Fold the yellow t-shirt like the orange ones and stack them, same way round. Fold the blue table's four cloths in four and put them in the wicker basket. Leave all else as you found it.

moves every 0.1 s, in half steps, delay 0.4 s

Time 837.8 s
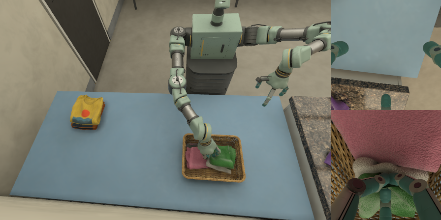C560 R540743314525594479558503581004t500497645i504507647m483508642e499684393 L616697378499600493450506586120t500568646i559466646m441466646e675641421

hold
R494494507t500504501m500499500
Rt500502500i499500500m505497499
Rm506496499
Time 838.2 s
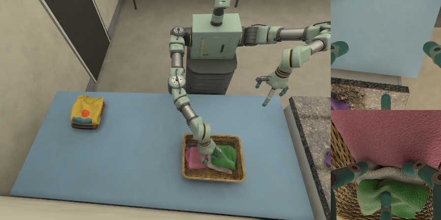C560 R539743314525594479558503581060t500460646i532519646m468519647e499684393 L616697378499600493450506587120t500568646i559466646m441466646e675641421

R495496504
hold
hold
hold
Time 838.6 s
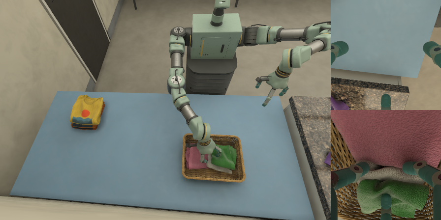C560 R538742314525594479558503581060t500464647i532518646m465521647e498684393 L616697378499600493450506587120t500568646i559466646m441466646e675641421

R500488506499500503500
R502478510
R504466511498500505500
R507458512496500508500
R511452513
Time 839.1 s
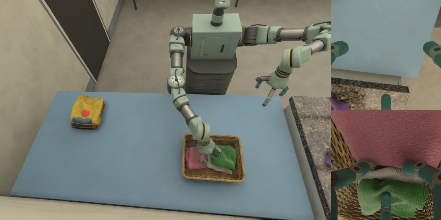C560 R538742314525594479558503581056t500464647i531518646m468519647e498684393 L616697378499600493450506586120t500568646i559466646m441466646e675641421

R516446513498500505500
R520442514497500503500
R523442515497500503500
R526442514
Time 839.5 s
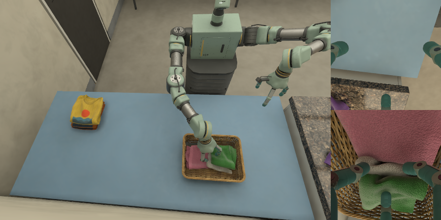C560 R539738314523595478558505581056t500464647i531518646m469518646e497681393 L616697378499600493450506586120t500568646i559466646m441466646e675641421

R528446513499500503500
R529448510497502503500
R528454511
R527458509
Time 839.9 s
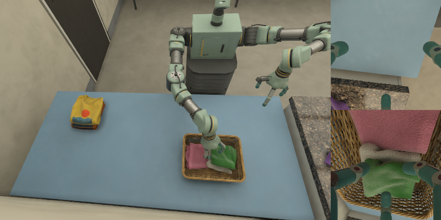C560 R542730316520595476558508581056t500464647i531518646m469518646e497675393 L616697378499600493450506587120t500568646i559466646m441466646e675641421

R522466509498500501500
hold
R507488506
hold
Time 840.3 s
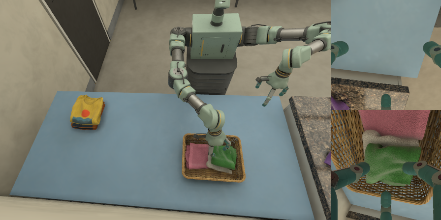C560 R546722317518595475559510580056t500464647i531518646m469518646e500670393 L616697378499600493450506586120t500568646i559466646m441466646e675641421

hold
hold
R485496506500500506500
R471496509500502513500
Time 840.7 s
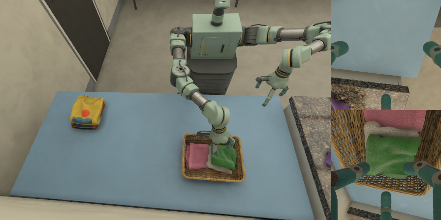C560 R549718317518595474559511580056t500464647i531518646m469518646e503667394 L616697378499600493450506586120t500568646i559466646m441466646e675641421

R453494511501502519500
R441494514502504523500
R429494516502504527500
R423494518503504531500
R420494519504504533500
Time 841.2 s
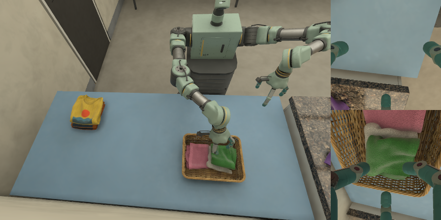C560 R548718318516595474559512580056t500464647i531518646m469518646e503667394 L616697378499600493450506587120t500568646i559466646m441466646e675641421

R422494519504504535500
R423494518504504533500
R427494517501504532500
R437494515502504527500
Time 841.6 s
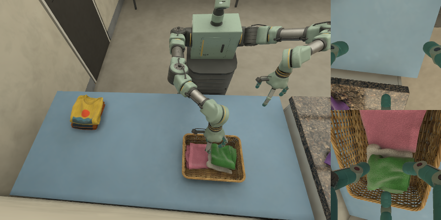C560 R538718319502597475558519579056t500464647i531518646m469518646e500663395 L616697378499600493450506587120t500568646i559466646m441466646e675641421

R447496513502502523500
R467496510501502515500
R481498507
hold
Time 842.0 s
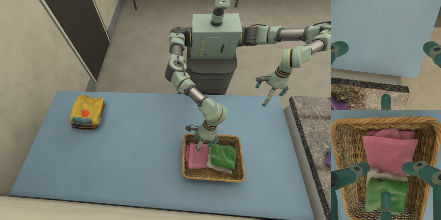C560 R526717322484596477555528578056t500464647i531518646m469518646e497660396 L616697378499600493450506587120t500568646i559466646m441466646e675641421

hold
hold
hold
hold
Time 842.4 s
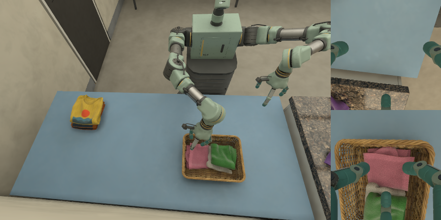C560 R519717323474594478553533578056t500464647i531518646m469518646e496658396 L616697378499600493450506587120t500568646i559466646m441466646e675641421

R499498503
hold
hold
R499498503
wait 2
R500508504501500497500t500504500i497498500m503498500
R500518506504500494500t500505500i491495500m509495500
R502532506507500489500t500505500m505497500
R503542507508500486500t500505500i496498500m504497500
R503550507508500486500t500505500i497498500m503498500
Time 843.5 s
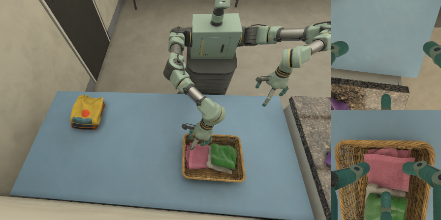C560 R519717323474594478553533578056t500464647i531518646m469518646e496658396 L616697378499600493450506586120t500568646i559466646m441466646e675641421

R502556510510500486500t500504499i495497499m505497499
R502560510509500484500t500513495i483490492m517490492
R501562508511500483500t500505499i495497498m505497498
R501562508511500485500t500498502i504502502m497502502
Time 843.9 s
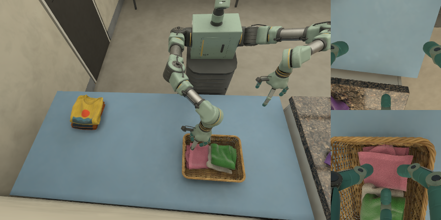C560 R520722324479596481555527579041t500471647i524514646m475515647e496661395 L616697378499600493450506586120t500568646i559466646m441466646e675641421

R499562509513500489500t500494503
R499556509514500491500
R500552506512500491500
R498544507510500492500
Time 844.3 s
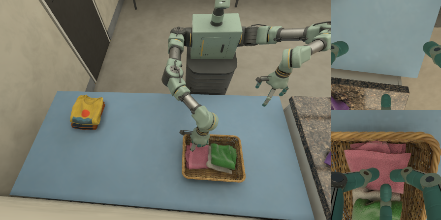C560 R520732325487598487557518580019t500480644i514508643m485508643e493667394 L616697378499600493450506587120t500568646i559466646m441466646e675641421

R498536505509500495500
R498522507
R498510505
hold
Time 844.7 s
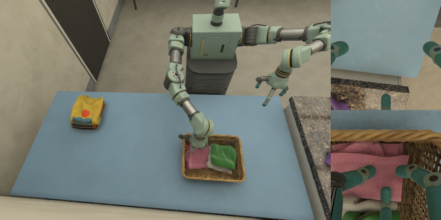C560 R521741325492600494558509581035t500475647i522513647m478513647e495674393 L616697378499600493450506587120t500568646i559466646m441466646e675641421

hold
hold
R498498505499500498500
R498502505
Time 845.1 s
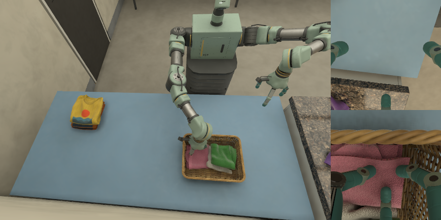C560 R521746326494600497558506581035t500474647i522513647m478513647e498678393 L616697378499600493450506586120t500568646i559466646m441466646e675641421

R496506508501500497500
R495508510503500497500
R495510510
R495510510503500497500
R495510510504500499500
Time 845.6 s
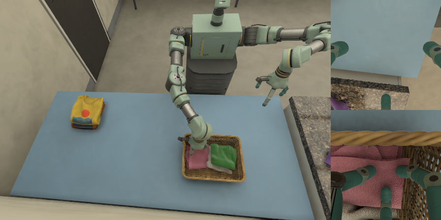C560 R521746326495600497558505581035t500474647i522513647m478513647e497678393 L616697378499600493450506586120t500568646i559466646m441466646e675641421

R495508510504500499500
hold
hold
hold
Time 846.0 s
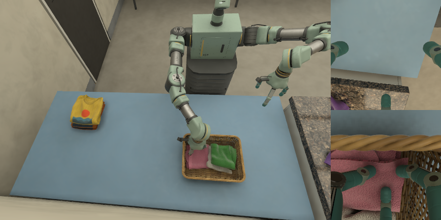C560 R520748327496600499558503582035t500474647i522513647m478513647e496680393 L616697378499600493450506587120t500568646i559466646m441466646e675641421

hold
Rt500499500
R498500505
Rm500501500
Rm500501499
R498500505
Rm500502500
hold
R498500505
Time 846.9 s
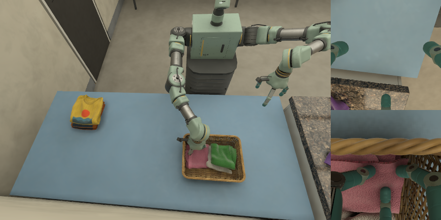C560 R520749327497600500558502581035t500474647i522513647m477512647e496681393 L616697378499600493450506586120t500568646i559466646m441466646e675641421

hold
Rm501502501
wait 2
Rt500505500i495497500m504498500
hold
Rt500505500m504498500
R498502505t500505500i495497500m504497500
R498500505t500505500i495497500m504497500
Rt500505500i495497500m505497500
Rt500506499i494497499m505497499
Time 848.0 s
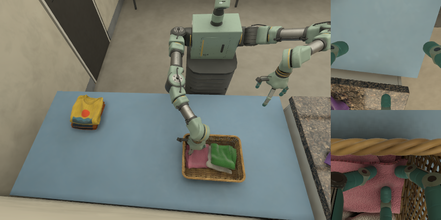C560 R520749327497600500558502582030t500477647i519511647m479512647e496681393 L616697378499600493450506587120t500568646i559466646m441466646e675641421

Rt500506499i494496499m506497499
Rt500507499i494496499m506497499
Rt500501499i494496499
Ri494495499m506497499
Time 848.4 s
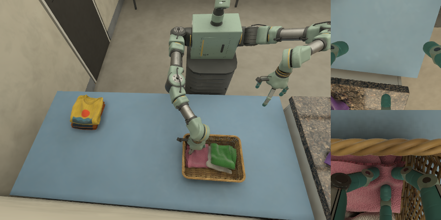C560 R520749327497600500558502582022t500481647i515509648m482510647e496681393 L616697378499600493450506586120t500568646i559466646m441466646e675641421

Ri495496499m502499499
Ri494496499
Ri494496499
Ri494496499
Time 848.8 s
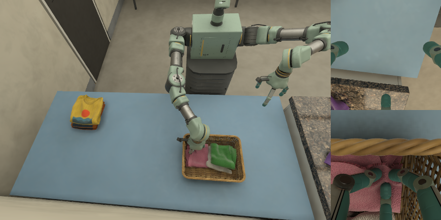C560 R520749327497600500558502581014t500484647i510507647m485509647e496681393 L616697378499600493450506586120t500568646i559466646m441466646e675641421

Ri496497498
Rt500513494i482490487m517491491
Rt500524486i470482472m530483478
Rt500531479i464479460m537479466
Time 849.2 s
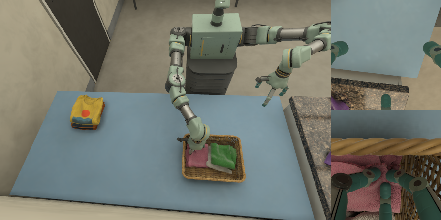C560 R520749327497600500558502581012t500482647i507504648m485508647e496681393 L616697378499600493450506586120t500568646i559466646m441466646e675641421

Rt500530480i464479461m533482469
R498500505t500529481i465479462m531483471
hold
hold
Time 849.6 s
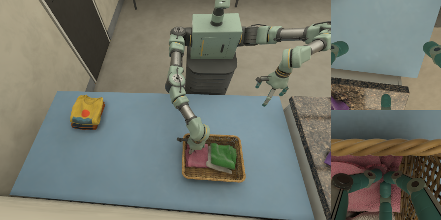C560 R520749327497600500558502581003t500485645i503502646m492504644e496681393 L616697378499600493450506587120t500568646i559466646m441466646e675641421

hold
hold
R498500505
hold
hold
R498502505
hold
R498500505
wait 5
R498502505
hold
hold
R500490504497500499500
R500482504497500497500
R500470504494500496500
R500462504494500496500
R500454504492500496500
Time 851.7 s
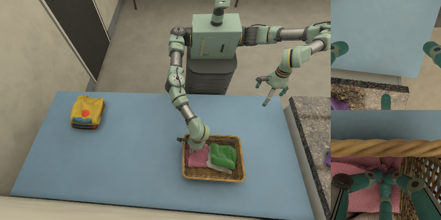C560 R520749327497600500558502582002t500486645i503502646m492504644e496681393 L616697378499600493450506586120t500568646i559466646m441466646e675641421

R502448506490500495500
R502446506489500498500
R503442507489500498500
R503444507489500500500
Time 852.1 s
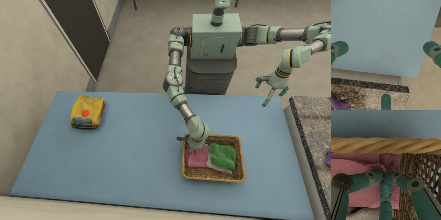C560 R520747327498600498558503581002t500486645i503502646m492504644e493679393 L616697378499600493450506587120t500568646i559466646m441466646e675641421

R502444510487500500500
R502448510487500500500
R502450510489500500500
R502458510492500501500
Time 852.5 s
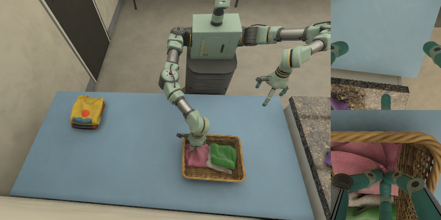C560 R521739328499600492558507581002t500486645i503502646m492504644e488673395 L616697378499600493450506587120t500568646i559466646m441466646e675641421

R501464508494500500500
hold
hold
R497494503
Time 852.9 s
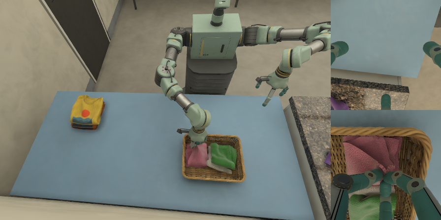C560 R521730328499599486558512581002t500486645i503502646m492504644e483668396 L616697378499600493450506587120t500568646i559466646m441466646e675641421

hold
hold
R499496503498500501500
hold
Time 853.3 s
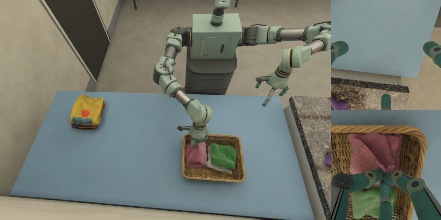C560 R522726329499599483558514580002t500486645i503502646m492504644e482665397 L616697378499600493450506586120t500568646i559466646m441466646e675641421

R499498503
R498494505
R498484505496500500500
R498468505494500500500
R498452505489500500500
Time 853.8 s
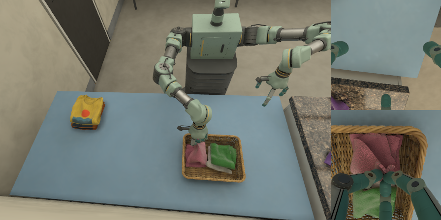C560 R522726329499598483558515580002t500486645i503502646m492504644e482665397 L616697378499600493450506587120t500568646i559466646m441466646e675641421

R496440508487500500500
R495430508485500501500
R495424508484500502500
R493418509484500502500
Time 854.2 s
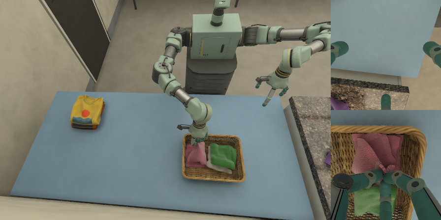C560 R522724329498598481558517580002t500486645i503502646m492504644e481664398 L616697378499600493450506587120t500568646i559466646m441466646e675641421

R491414510482500503500
R490408512481500501500
R486404514479500501500
R480398516479500501500
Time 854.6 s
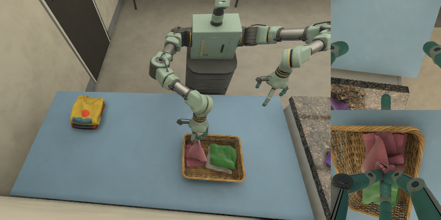C560 R521713330498596473557523578002t500486645i503502646m492504644e478658400 L616697378499600493450506587120t500568646i559466646m441466646e675641421

R475394518479500501500
R467392519479500501500
R459392522477500502500i465480463
R451398523477500502500
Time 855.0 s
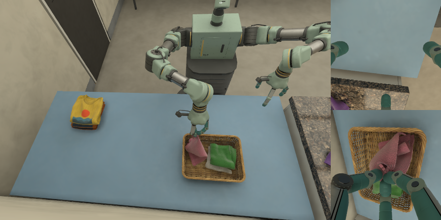C560 R520699331497593463557532576002t500486645i503502646m493504644e474650404 L616697378499600493450506586120t500568646i559466646m441466646e675641421

R447406524479500501500
R442418522482500503500
R438430521484502502500
R432440519487502500500
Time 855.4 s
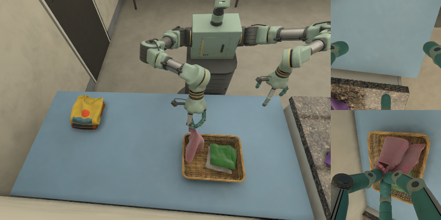C560 R515682333496588452557542571001t500486645i503502646m493504644e469642410 L616697378499600493450506587120t500568646i559466646m441466646e675641421

R426448519489500500500
R422454519492500501500
R418460520492500501500
R418466520492500501500
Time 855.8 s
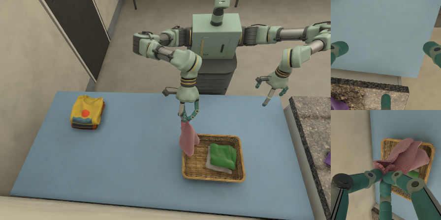C560 R506669336495582444556549566001t500485645i503502646m493504644e462636418 L616697378499600493450506586120t500568646i559466646m441466646e675641421

R418470520492500501500
R422476519
R427482517494500500500
R435486516
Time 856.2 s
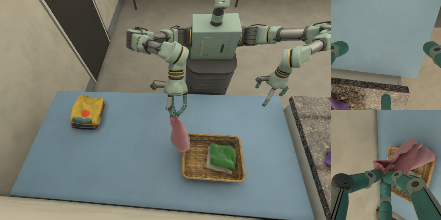C560 R493662339494580440556552564001t500485645i503502646m493504644e454635425 L616697378499600493450506587120t500568646i559466646m441466646e675641421

R447490513496500501500
R465492509496500501500
R483496506
hold
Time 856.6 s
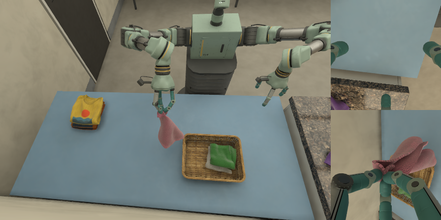C560 R481659341494577437556555562001t500485645i503502646m493504644e446637431 L616697378499600493450506587120t500568646i559466646m441466646e675641421

hold
hold
hold
hold
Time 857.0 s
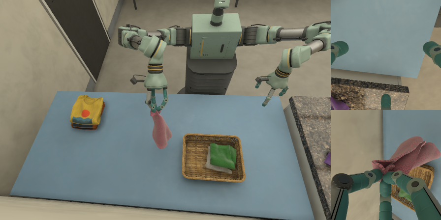C560 R475658342494576436556556561001t500485645i503502646m493504644e442638435 L616697378499600493450506586120t500568646i559466646m441466646e675641421

hold
R503498501
hold
hold
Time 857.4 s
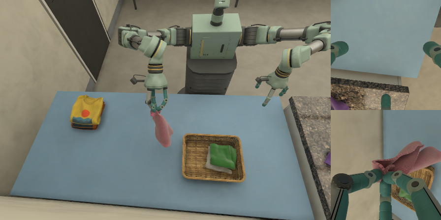C560 R475658342494576436556556561001t500485645i503502646m493504644e442638435 L616697378499600493450506586120t500568646i559466646m441466646e675641421

hold
hold
hold
hold
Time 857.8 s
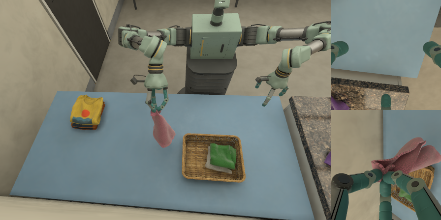C560 R476658342494576436556556561001t500485645i503502646m493504644e442638435 L616697378499600493450506587120t500568646i559466646m441466646e675641421

hold
hold
hold
hold
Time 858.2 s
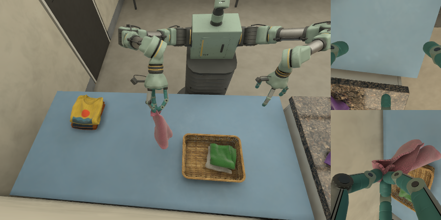C560 R476658342494576436556556561001t500485645i503502646m493504644e442638435 L616697378499600493450506587120t500568646i559466646m441466646e675641421

hold
hold
hold
hold
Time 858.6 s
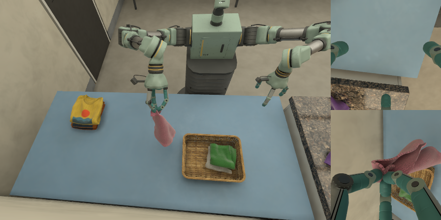C560 R476658342494576436556556561001t500485645i503502646m493504644e442638435 L616697378499600493450506586120t500568646i559466646m441466646e675641421

hold
hold
hold
hold
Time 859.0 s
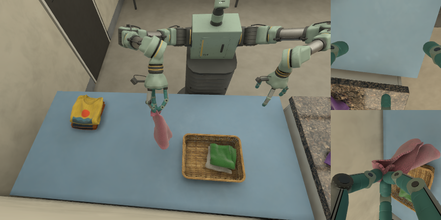C560 R476658342494576436556556561001t500485645i503502646m493504644e442638435 L616697378499600493450506586120t500568646i559466646m441466646e675641421

hold
hold
hold
hold
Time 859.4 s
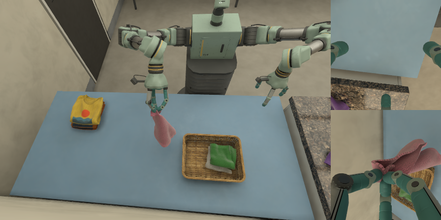C560 R476658342494576436556556561001t500485645i503502646m493504644e442638435 L616697378499600493450506586120t500568646i559466646m441466646e675641421

hold
hold
hold
hold
